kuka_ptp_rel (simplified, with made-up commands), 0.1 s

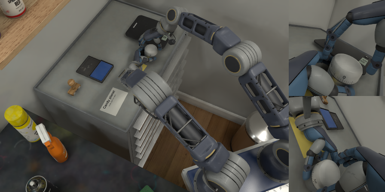R joints -16 58 5 45 27 53 -58, 848 171 64, 0 0 -100, 42 91 0, 72, tips 13 -4 104, 18 81 106, 3 82 106, -11 82 102. L joints 34 55 20 90 98 46 -70, 845 172 22, 22 -91 -35, -97 -24 0, 55, tips 13 -6 104, 20 -74 106, 5 -74 105, -8 -36 47. Torso joints 460. Camera 76 452 974, 50 -16 -85, -31 -95 0

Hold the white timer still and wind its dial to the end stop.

R: PTP_REL {A1 0.23, A2 2.40, A3 0.84, A4 -4.34, A5 -0.36, A6 3.70, A7 -2.42}
R: GRIP(72.6)
L: GRIP(40.5)
L: SET_index({index_x -0.1, index_y -1.0, index_z 0.0})
L: SET_middle({middle_x 0.2, middle_y -0.5, middle_z 1.0})
